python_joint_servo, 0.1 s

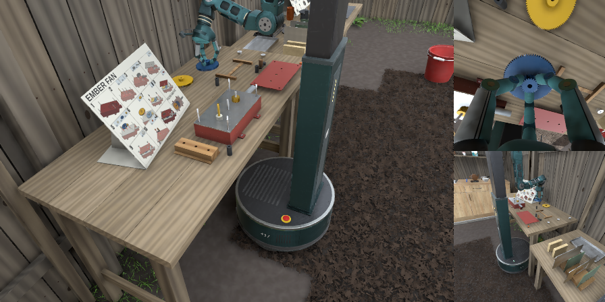R joints 2 -2 111 40 -100 108, 371 57 949, -1 -1 -100, -17 -99 1, 23, tips 0 -19 153, 18 10 153, -17 10 152. Torso joints 835. Base. Camera -361 1184 1543, 39 -66 -64, -88 -46 -6
arm.servo_j([0.040, -0.036, 1.942, 0.698, -1.753, 1.889])
arm.gripper.move(0.023)
arm.move_thumb(0.000, -0.019, 0.153)
arm.move_index(0.018, 0.010, 0.153)
arm.move_middle(-0.017, 0.010, 0.152)
torso.move(0.835)
base.move(0.000, 0.000, 0.000)

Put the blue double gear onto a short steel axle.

arm.servo_j([-0.107, -0.093, 2.064, 0.700, -1.784, 1.962])
arm.gripper.move(0.008)
arm.move_thumb(0.000, -0.007, 0.147)
arm.move_index(0.003, 0.001, 0.145)
arm.move_middle(-0.005, 0.003, 0.146)
